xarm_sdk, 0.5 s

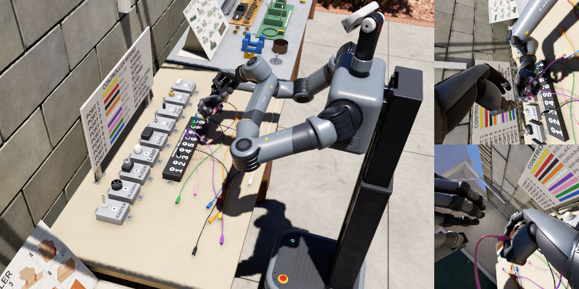R 546 26 223, -60 80 4, 79 57 23, 0, tips 17 34 107, 25 55 109, 6 45 64, -14 42 57. L 535 9 311, 50 36 -79, -59 81 0, 25, tips 17 -26 124, 25 -67 124, 6 -68 124, -13 -40 66. Base. Camera 111 1420 1361, 21 -72 -66, -95 -31 3
right.set_servo_cartesian([545.7, 25.9, 223.4, 79.4, -76.7, -133.0])
right.set_gripper_position(0)
right.move_thumb(17.0, 33.8, 107.1)
right.move_index(24.7, 55.5, 109.0)
right.move_middle(5.6, 44.9, 63.6)
right.move_ring(-13.5, 42.5, 57.0)
left.set_servo_cartesian([535.0, 8.9, 310.7, -179.9, 38.2, -143.9])
left.set_gripper_position(220)
left.move_thumb(17.1, -26.1, 123.8)
left.move_index(25.4, -67.1, 124.3)
left.move_middle(5.6, -67.8, 124.4)
left.move_ring(-13.1, -40.3, 66.2)
base.move(0.0, 0.0, 0.0)

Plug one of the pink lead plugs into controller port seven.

right.set_servo_cartesian([545.5, 25.7, 223.3, 79.2, -76.8, -132.9])
right.move_thumb(20.7, 44.0, 102.1)
right.move_index(23.7, 45.7, 103.6)
right.move_middle(5.6, 44.9, 63.5)
right.move_ring(-13.4, 42.5, 56.9)
left.set_servo_cartesian([540.4, 10.5, 270.2, -181.7, 36.7, -143.9])
left.move_thumb(17.2, -26.8, 123.0)
left.move_index(25.5, -67.4, 124.6)
left.move_middle(5.6, -67.6, 124.4)
left.move_ring(-13.3, -40.2, 66.3)
